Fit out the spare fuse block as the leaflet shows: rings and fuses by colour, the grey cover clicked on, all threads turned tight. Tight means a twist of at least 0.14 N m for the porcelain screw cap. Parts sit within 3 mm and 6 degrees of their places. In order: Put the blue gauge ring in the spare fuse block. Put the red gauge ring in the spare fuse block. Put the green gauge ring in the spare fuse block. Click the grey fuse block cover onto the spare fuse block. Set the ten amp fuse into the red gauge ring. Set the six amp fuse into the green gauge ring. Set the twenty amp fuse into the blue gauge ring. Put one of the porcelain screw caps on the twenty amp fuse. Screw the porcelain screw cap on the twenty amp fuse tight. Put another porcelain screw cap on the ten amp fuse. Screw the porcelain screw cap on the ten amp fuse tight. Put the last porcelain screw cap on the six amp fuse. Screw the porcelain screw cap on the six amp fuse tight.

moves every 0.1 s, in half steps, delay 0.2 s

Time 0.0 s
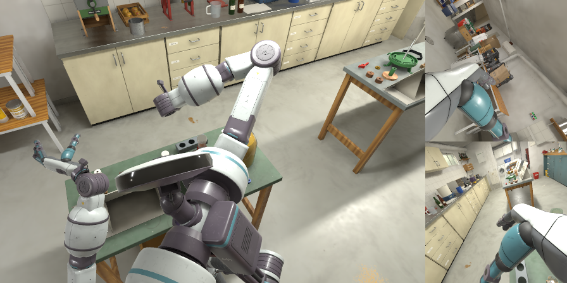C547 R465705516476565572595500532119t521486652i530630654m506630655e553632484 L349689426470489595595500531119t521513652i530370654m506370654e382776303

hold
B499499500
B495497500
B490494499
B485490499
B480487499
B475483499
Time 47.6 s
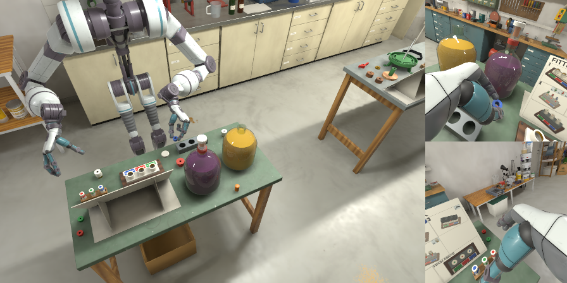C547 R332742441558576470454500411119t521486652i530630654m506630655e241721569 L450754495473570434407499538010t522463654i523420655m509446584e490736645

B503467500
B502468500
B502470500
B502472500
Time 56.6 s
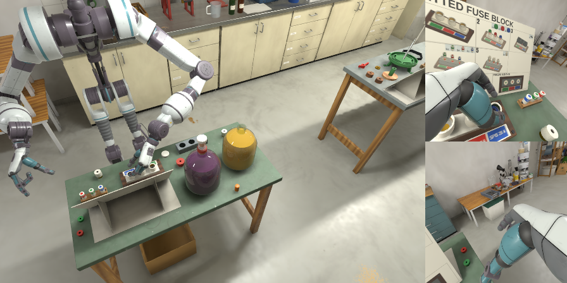C547 R308749414559575469453500412074t522491653i522617655m508555593e215729542 L397771454428567480469495595024t521473654i522412655m508446593e486712588

R570558438497504497500t500504499i500490500e587554456 L584482564503468495500
R570564438497504497500t500506499i500489500e588550460 L582488564503468495500
R570562436497504497500t500509499i500489500 L581486562503470495500
R570560436497504497500t499510500i500489500 L581486562501470496500e502466585
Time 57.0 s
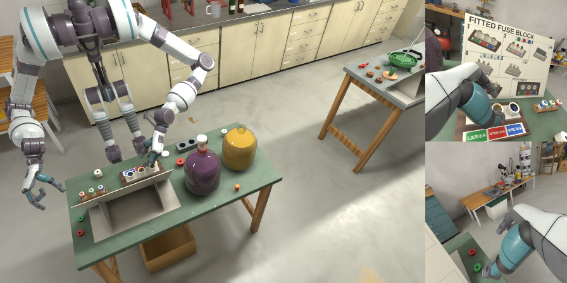C547 R323761402560573467452500412056t522503654i522603655m508555593e231740532 L414766466436569467450495587024t521473654i522412655m508446593e486711609

R565562441497502497500t500510500i500495500 L581484562501468496500
R559564450497502497500t500511500i500496500 L582486564503468495500
R545558464t500511500 L579486563503470495500
R532546477t500499500 L581484562503470493500e506448564
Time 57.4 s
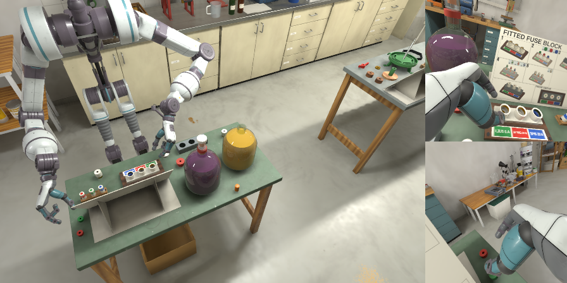C547 R339775387562570465450500413036t521516653i522591655m509554593e253749522 L433762480448572454430496572024t521473654i522412655m508446593e486702631

R514528491t500506499i501491498m500500498 L581484562503468493500e507444558
Rt500501500i500499500m500500499 L581484562503468495500e507442552
R498502500t500505500i500502500m500500501 L579486563503468495500e508440547
Rt500503500i500500501m500500501 L579488563503468495500e512436538
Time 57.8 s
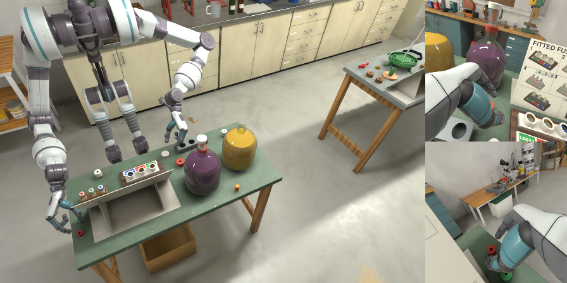C547 R345783383562570464450500413029t521521653i522587654m509554593e259751521 L448759491460574446418497557024t521473654i522412655m508446593e487694641

Rt500511498i501490498m500500497 L578486557501470494500e515432530
Rt500502500i500502500m499500500 L571490552501472496500
Rm500500501 L544492531501482496500
Rt500496501i499507501 L517500513
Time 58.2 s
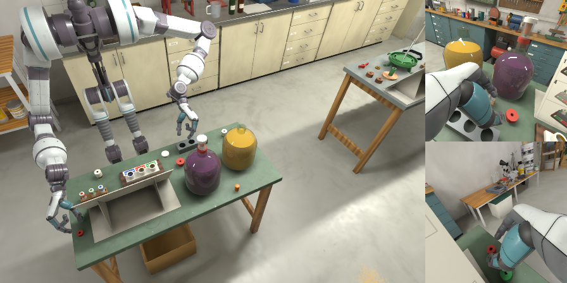C547 R344784383562570464450500414017t522530652i523581654m509554591e259751521 L467756505476576439407500536024t521473654i522412655m508446593e490676650

L502502502502498500500
hold
hold
hold
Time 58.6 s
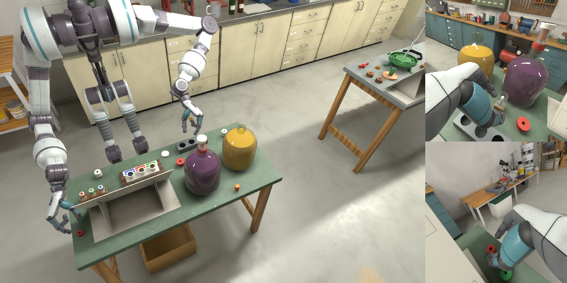C547 R344783383562570464450500414024t521527653i522589655m509554593e259751521 L471755507481577439405500531024t521473654i522412655m508446593e491675650

hold
R504510491
R509520484
R514528481
R515532484e519502486
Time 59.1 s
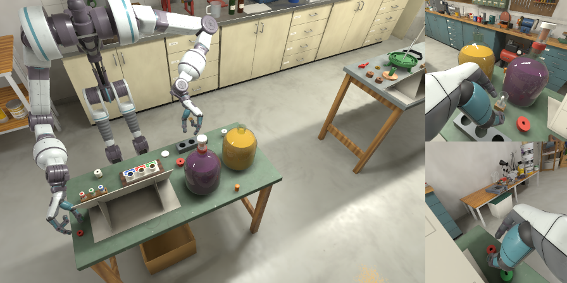C547 R345785382562570464450500414024t521527653i522589655m509554593e260751521 L471755507481577439405500530024t521473654i522412655m508446593e491675650

R516528488
R510524492
R507516496
hold
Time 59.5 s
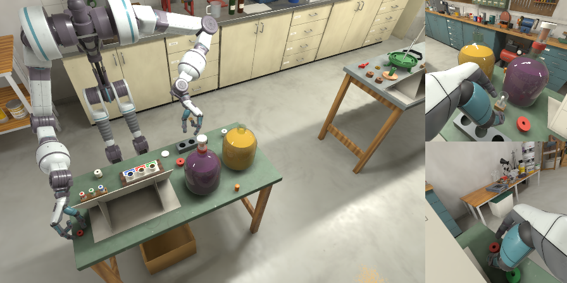C547 R348791379562570464450500413024t521527653i522589655m509554593e265752518 L471755507481577439405500530024t521473654i522412655m508446593e491675650

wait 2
Rt498501500i500499500
Rt498505500i500496500
hold
Rt499505500i501496500
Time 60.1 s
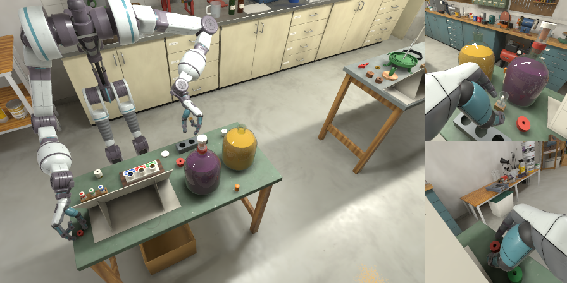C547 R349791379562570464450500413023t523528653i522588655m509554593e265752518 L471755507481577439405500530024t521473654i522412655m508446593e491675650

Rt499505500i501496500
Ri500496500
Rt498505500i500496500
Rt498505499i500496500
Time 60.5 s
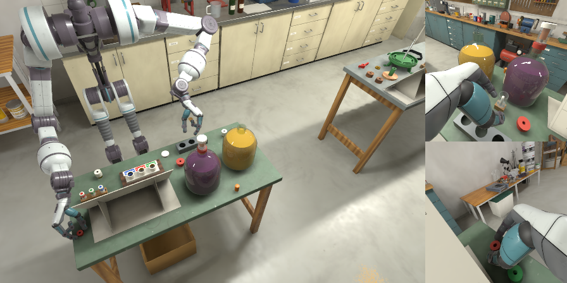C547 R349791379562570464450500413016t523532654i523583655m509554593e265752518 L471755507481577439405500530024t521473654i522412655m508446593e491675650

Rt498506499i501496500
Rt498502499i500498500
Rt498503499i500497499
Rt499507498i501494498m500500497
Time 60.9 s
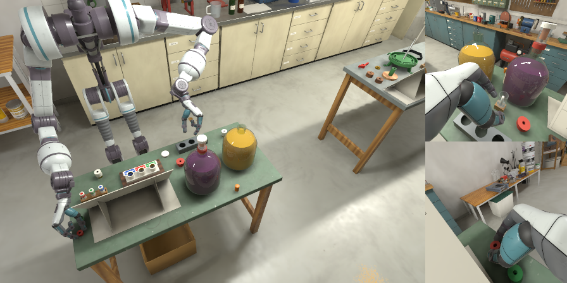C547 R349791379562570464450500413012t524535653i524580655m509554593e265752518 L471755507481577439405500530024t521473654i522412655m508446593e491675650

Rt499510498i501492498m500499496
Rm500500496
Rm500500496
Ri501492498m500500496
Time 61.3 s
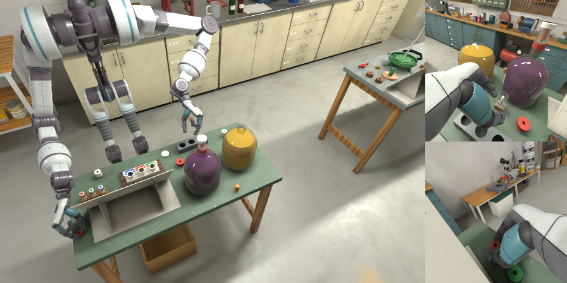C547 R349792379562570464450500414010t524536653i523579654m509554589e266752518 L471755507481577439405500530024t521473654i522412655m508446593e491675650

Rm500500496
R498498500m500500496
R498480500
R500458500t499507498i501493498m500500496
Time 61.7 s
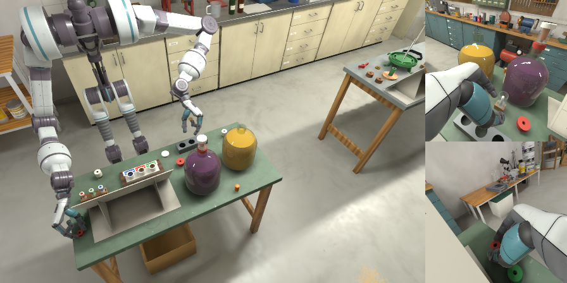C547 R349792379562570464450500414010t524536653i523579655m509554584e266752518 L471755507481577439405500530024t521473654i522412655m508446593e491675650

R499430506500500500500t500504499i501496499m500501497e479492490 L500500500
R497412515t500503499i500497499m500501499e472490492
R493398524t500504499m500500502e468488495
R494392530t500505499i500495499e469488497
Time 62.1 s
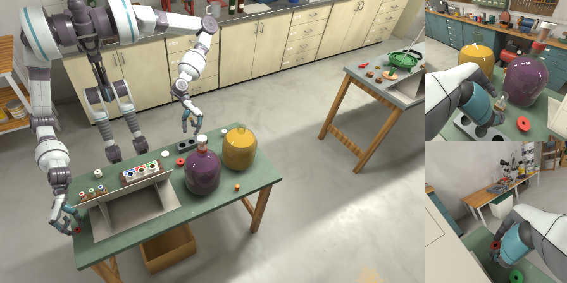C547 R348781380562570464449500414011t522536653i523579655m509555580e264752517 L471755507481577439405500530024t521473654i522412655m508446593e491675650

R493390532t501506499i501494499m500500501e470488494
R496390536t501507499i501493499m500501498e473488489
R501390541502498500500t501508498i501492498e477488489
R508394547502496500500t501509498i501491498m500501498e483490487
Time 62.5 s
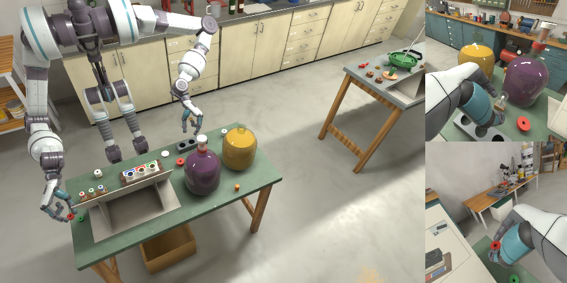C547 R347757387562570463449500414011t522536653i523579655m509555581e256749517 L471755507481577439405500530024t521473654i522412655m508446593e491675650

R521404559500492500500e490494490
R534418570500490500500m500500499e495498495
R546432580500488500500e502500500
R555446584500486500500e509502502
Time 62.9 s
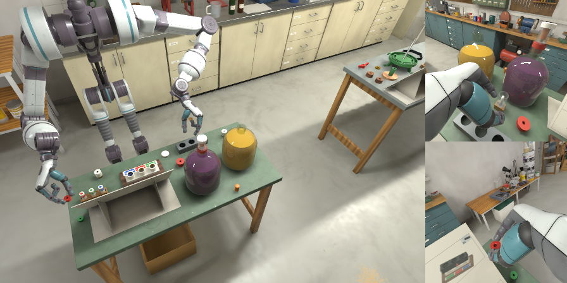C547 R349739396563570465452500412011t523537653i523579655m509556579e254748515 L471756507481577439405500530024t521473654i522412655m508446593e491675650

R562466589502484500500e512508510
R567476590502484500500e517510513
R569480591502482500500e521512514
R571482591500482500500e526512515
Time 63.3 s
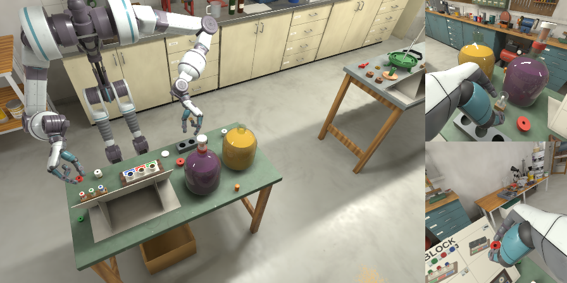C547 R360729414566570471460500408010t523537653i523579655m509556579e256749516 L471756507481577439405500530024t521473654i522412655m508446593e491675650

R571490591500482500500e528514516
R573494589500482500500e531514518
R574512584502482500500t501507499i501493498e527514523
R574528578502484500500t501506499e523512530
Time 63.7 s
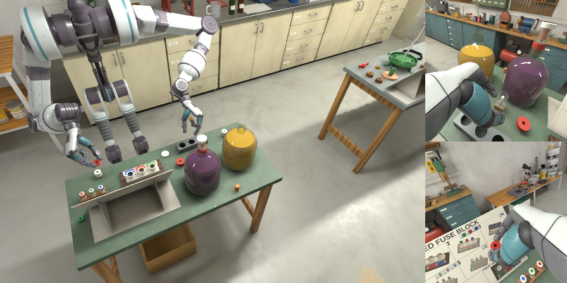C547 R375726433569570479471499404010t523537653i523579655m509556579e261751520 L471755507481577439405500530024t521473654i522412655m508446593e491675650

R570554569502484500500t501508498e514512538
R566570557500484500500t501507498i501494498e507510541
R561588544500486500500i501495499e501508541
R555594529500488498500i501494498e497504535
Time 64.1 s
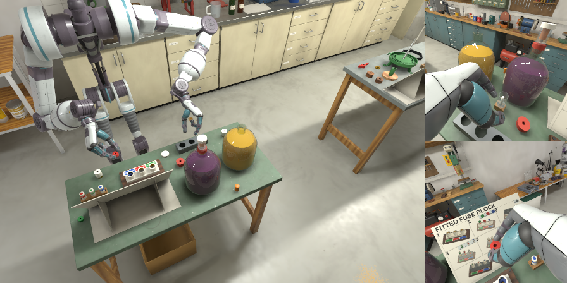C547 R389733449570570487482500402011t523536653i523579655m509556579e266754526 L471756507481577439405500530024t521473654i522412655m508446593e491675650

R550604524502490498500t501508498i501493498e497502531
R545606521502490498500i501491498
R543602517500492498500
R536598515500492500500
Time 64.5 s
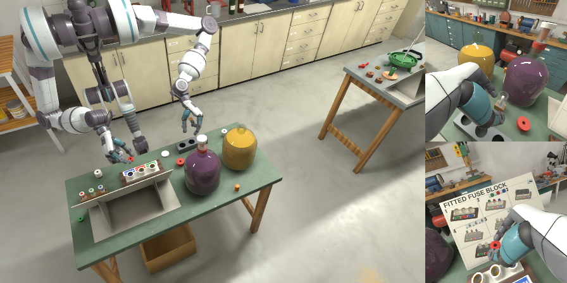C547 R401753456571570493490500401010t523537653i523579654m509556579e267755533 L471755507481577439405500530024t521473654i522412655m508446593e491675650

R523582509e503502514
R509562502e496500509
R502534500 L500500500
R500512500t501505499i501495499
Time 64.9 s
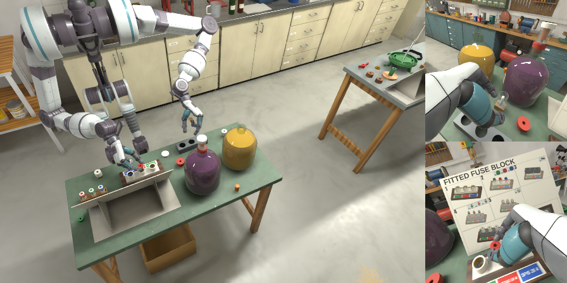C547 R407771459571570496494500400010t524537653i523579655m509556579e268756538 L471755507481577439405500530024t521473654i522412655m508446593e491675650

Rt500503499i500497499m500500501
Rm500499503
hold
R496506501496500499500m500499503
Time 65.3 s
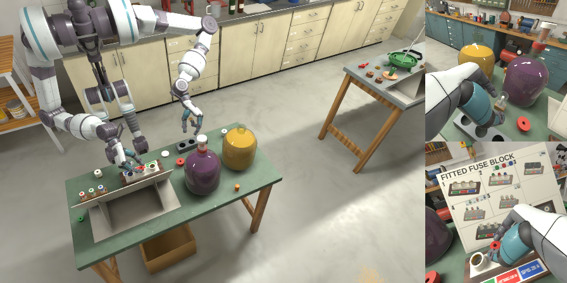C547 R407774459572570496494500400011t524536653i523579655m509556579e268756539 L471755507481577439405500530024t521473654i522412655m508446593e491675650

R493512504494500499500
R495514503
R498510500
R500510500
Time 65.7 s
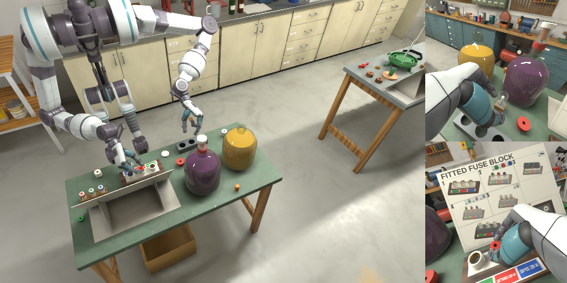C547 R406775459572570494494498400011t524536653i523579655m509554583e267756540 L471756507481577439405500530024t521473654i522412655m508446593e491675650

R500510500m500500501
R500508500
hold
Rt499505499i500495499
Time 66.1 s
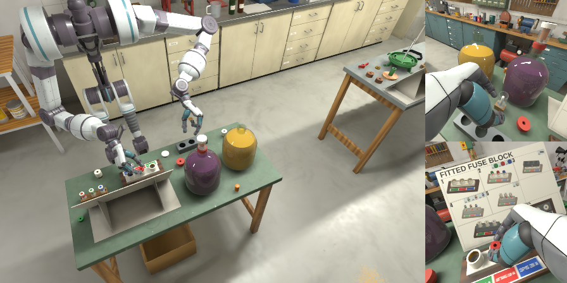C547 R406777459572569494494497400011t524536653i523579655m509554584e267756541 L471755507481577439405500530024t521473654i522412655m508446593e491675650

R500504500500500500500i501494499m500501499
Rt499506499m500501497
Rt499505499m500500498
Rt500502500i500498500m500499501
Rt500499500i500501500
hold
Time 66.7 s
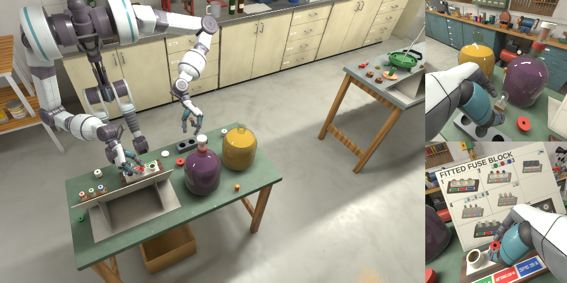C547 R406777459572569494494497400011t524536653i523579655m509555581e267756542 L471755507481577439405500530024t521473654i522412655m508446593e491675650

Rt500499500i500501500
Rt499499500i499502500
Rt499497500i499504500
Rt498492500i498508500m500500503
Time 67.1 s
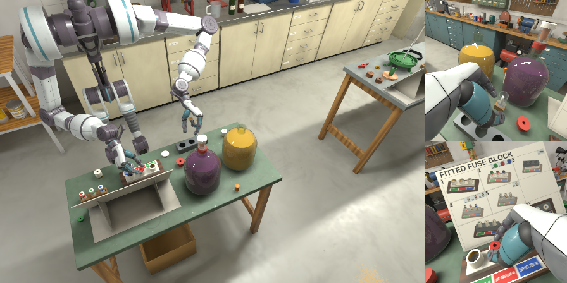C547 R406777459572569494494497400012t525534653i524580655m509554583e267756542 L471755507481577439405500530024t521473654i522412655m508446593e491675650

Rt497491500i499509500m500501504
Rt497494500i499505500m500501505
Rt498500500i500501500m500501504
Ri500498500
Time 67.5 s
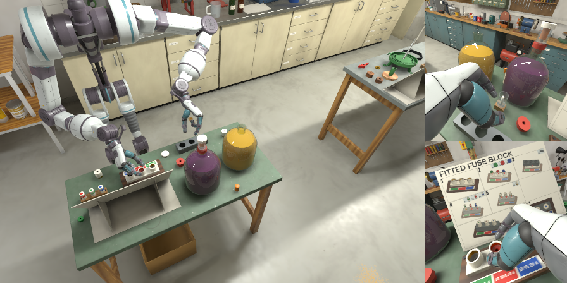C547 R406777459572569494494497400025t523527653i522589655m509555586e267756542 L471755507481577439405500530024t521473654i522412655m508446593e491675650

Rt500502500m499500503
hold
Rm500500502
Rm500500502
hold
R500496500t500499500i500501500
R498478498
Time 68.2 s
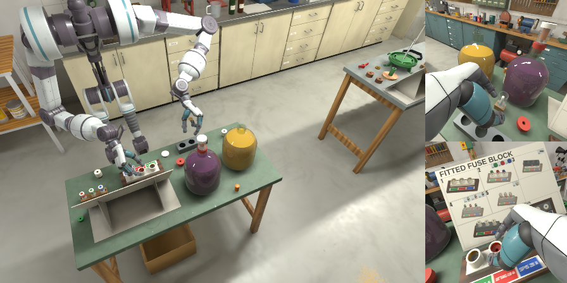C547 R406777459572569494494497400024t521528653i522588655m508555592e267756542 L471755507481577439405500530024t521473654i522412655m508446593e491675650

R491458496
R466450485e465488471
R435452473500498502500
R412458462
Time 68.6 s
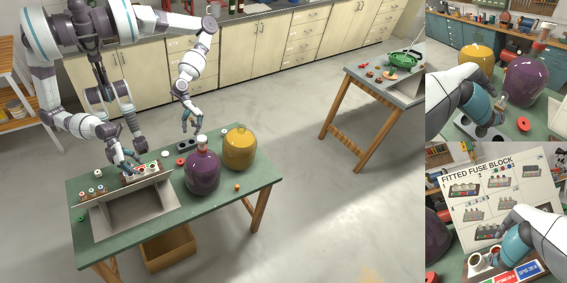C547 R405772459572569494494497400025t521527653i522589655m508555593e266756541 L471755507481577439405500530024t521473654i522412655m508446593e491675650

R403464460500496502500e403460458
R402472456e398452455
R404476453e398444455
R406484447502498500500e404440455
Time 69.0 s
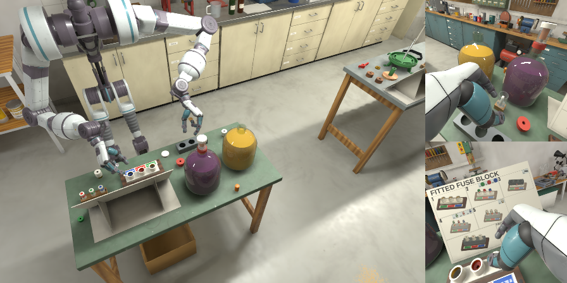C547 R387764451571570495496497400025t521527653i522589655m508555593e251750533 L471755507481577439405500530024t521473654i522412655m508446593e491675650

R409490440502496502500
R413502431
R418508424
R425520420500498502500e443438453
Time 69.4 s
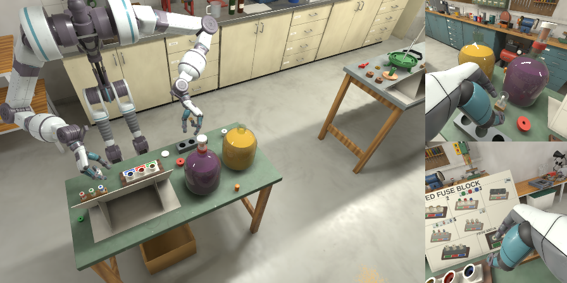C547 R368761440571571497498498400025t521527653i522589655m508555593e231738523 L471756507481577439405500530024t521473654i522412655m508446593e491675650

R431526417e450440449
R434528414
R437534416502500502500
R438530415
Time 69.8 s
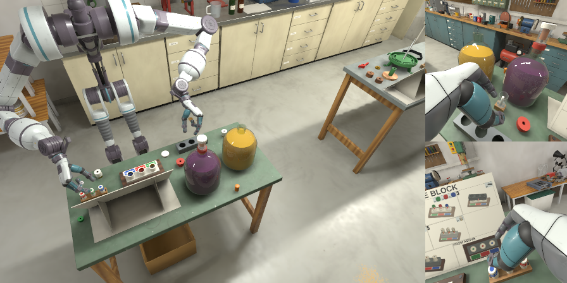C547 R352767421570571498499499400025t521527653i522589655m508555593e217723512 L471756507481577439405500530024t521473654i522412655m508446593e491675650

R438534415500498500500
R443538418500498500500
R453542426e497464449
R481546451500500502500e513492466
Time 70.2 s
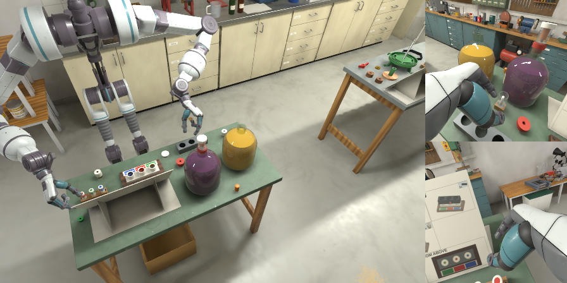C547 R339774404570571500500500400025t521527653i522589655m508555593e213714501 L471755507481577439405500530024t521473654i522412655m508446593e491675650

R505544476
R514532497
hold
hold
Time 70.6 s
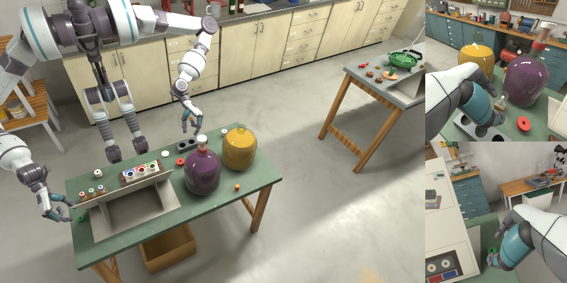C547 R338782397570572501501500400025t521527653i522589655m508555593e216714496 L471756507481577439405500530024t521473654i522412655m508446593e491675650

hold
R503514495
R508526492
R514536491
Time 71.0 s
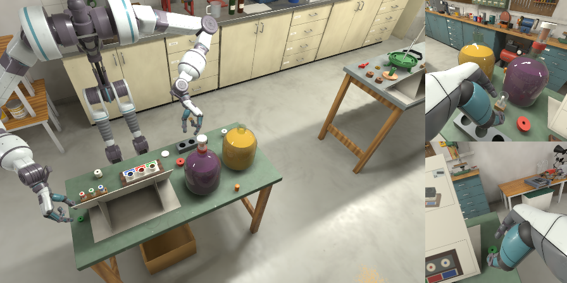C547 R338782397569572500500500400025t521527653i522589655m508555593e217714497 L471755507481577439405500530024t521473654i522412655m508446593e491675650

R517534494
R518532496
R514526499
R508516500
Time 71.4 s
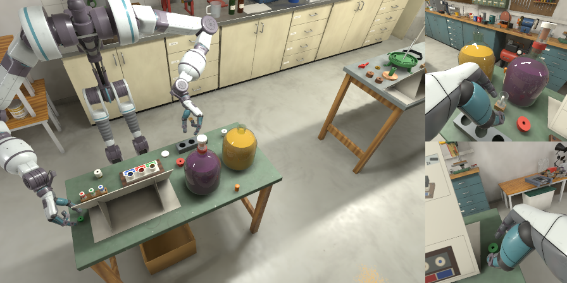C547 R341789396569572500501500400025t521527653i522589655m508555593e221718496 L471756507481577439405500530024t521473654i522412655m508446593e491675650

R502506500
hold
hold
Rt498503500i500495500
Rt499505500i501494500
